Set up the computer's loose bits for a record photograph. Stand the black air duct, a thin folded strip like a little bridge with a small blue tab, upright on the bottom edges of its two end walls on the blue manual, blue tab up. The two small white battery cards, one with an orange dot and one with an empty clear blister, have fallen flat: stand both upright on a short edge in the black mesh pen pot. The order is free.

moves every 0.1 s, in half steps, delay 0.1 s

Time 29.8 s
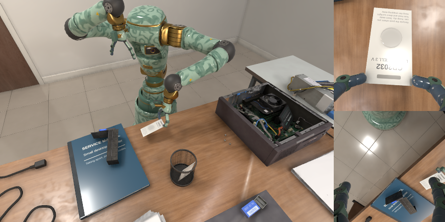C543 R457582416500600500594500465083t500450596i500549597e407566444 L495631372476593473471520594044t500528585i500473585e556580421

L515424452486542454500
L518430451488542454500
L518434449488544454500
L519440447486544454500
L520446443486544454500e455468489
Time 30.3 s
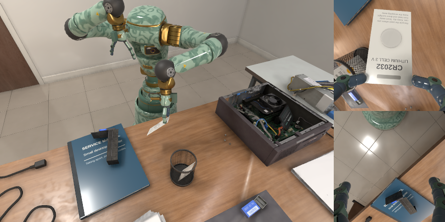C543 R457582416500600500594500465083t500450596i500549597e408566444 L500612357506594466521532592044t500527585i500473585e546571415

L521454439486544454500
L523458438486542456500
L525466436486542456500
L526472432486544454500
L525480428486544454500
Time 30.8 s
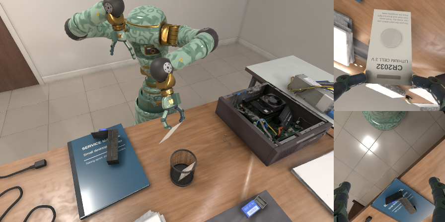C543 R457582416500600500594500465083t500450596i500549597e408566444 L507601339526581448568523570044t500527585i500473585e535565412

L527484428486542456500
L524490440489536460500
L517492453491528469500
L510494476494516482500
hold
